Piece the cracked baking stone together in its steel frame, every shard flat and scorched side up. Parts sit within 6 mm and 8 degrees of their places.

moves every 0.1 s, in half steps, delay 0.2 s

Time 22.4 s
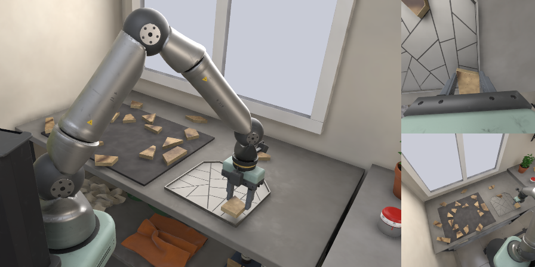C528 R538665455500600500579500439051e473544444

R500514500
R499516499
R500516500
R499512499
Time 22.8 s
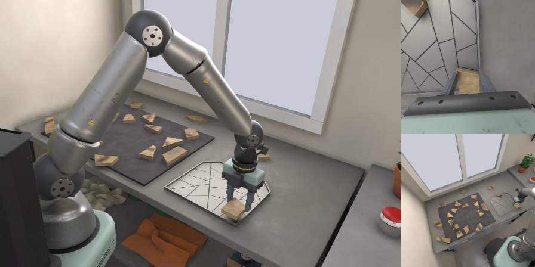C528 R538667456500600500579500439051e475545445

R500508497
R500502497
R501500499
hold
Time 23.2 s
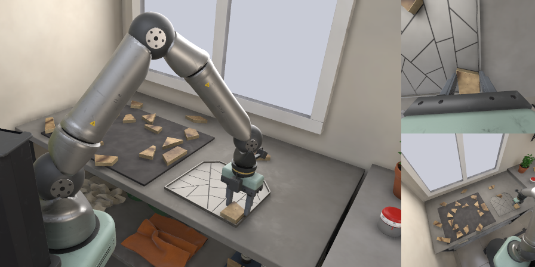C528 R538670455500600500579500439051e476546445

hold
R500500500500500500538
hold
hold
hold
